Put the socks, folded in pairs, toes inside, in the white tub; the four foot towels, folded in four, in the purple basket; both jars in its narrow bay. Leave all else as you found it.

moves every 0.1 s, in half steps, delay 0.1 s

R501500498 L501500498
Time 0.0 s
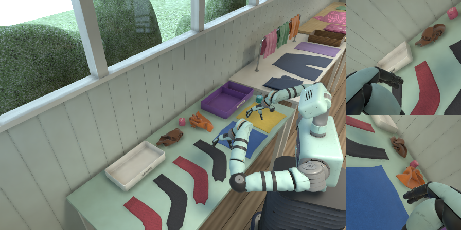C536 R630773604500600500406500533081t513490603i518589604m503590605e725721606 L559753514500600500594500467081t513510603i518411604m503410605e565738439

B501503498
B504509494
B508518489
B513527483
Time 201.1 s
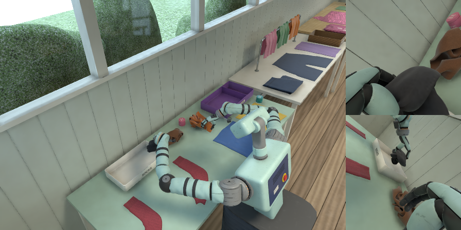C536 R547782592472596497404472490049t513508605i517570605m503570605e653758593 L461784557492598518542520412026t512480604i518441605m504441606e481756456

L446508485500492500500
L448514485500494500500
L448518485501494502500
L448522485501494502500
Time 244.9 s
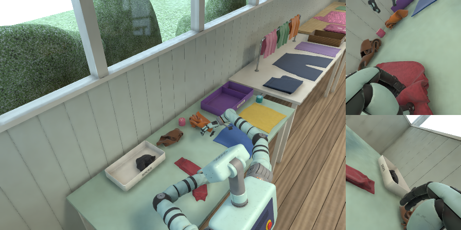C536 R545787581460591490411459479053t513506604i518572605m504572605e616759529 L528813503499600505522505403010t513468602i517447604m504444604e474763433

Lt500497500
L499504498t501492497i500506498m500504499
Lt501490496i500508498m500505499
Lt501490496i500508498
hold
Li500508498m500504499
Lt501490496
Li500509497
Lt501489496m500504499
hold
L501504498i499509497
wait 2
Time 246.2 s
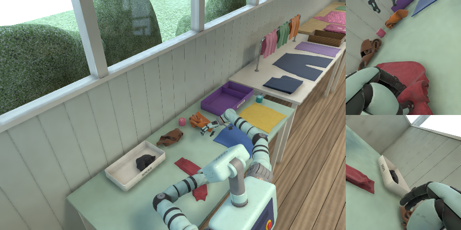C536 R545787580460591490411459479053t513506604i518572605m504572605e616759529 L528813503499600505522505403004t514465602i517449604m503448604e474763433

hold
L502488508502500501500i500510497
L503472518507500502500
L502464522511500501500t501489496m500504499
L499464521513498501500
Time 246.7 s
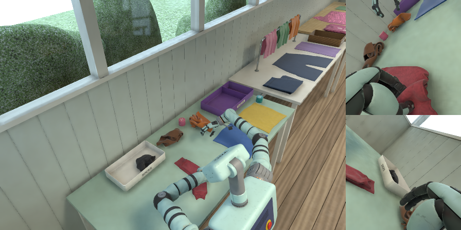C536 R545787581460591490411459479053t513506604i518572605m504572605e616759529 L528809506498600508522508403004t514465602i518449605m503449604e475762434

L495462522513498503500t501488495m500505498
L493464520511498503500i499511496
L491466521513498503500
L490464523516496504500
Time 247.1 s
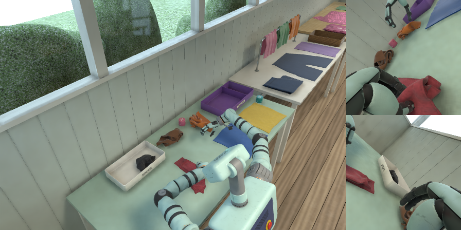C536 R545787581460591490411459479053t513506604i518572605m504572605e616759529 L527801512496599517523517404003t514465602i518449605m503449604e476759435

L486464524516496504500
L483466523516496504500t501488495e499482502
L479466524516494504500
L479466522516494504500
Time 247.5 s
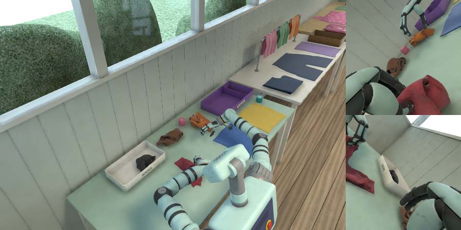C536 R545787581460591490411459479053t513506604i518572605m504572605e616759529 L523793518492596528526529408003t514465602i518449605m503449604e476756435

L478468520516494504500
L476468521516494504500
L476466521514494505500
L476466521514494507500
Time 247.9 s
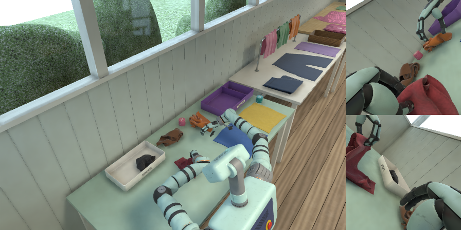C536 R545787581460591490411459479053t513506604i518572605m504572605e616759529 L518785524488592538529540413003t514465602i518449605m503449604e475754435

L476468521516494506500
L478470518516494504500
L486482510
hold
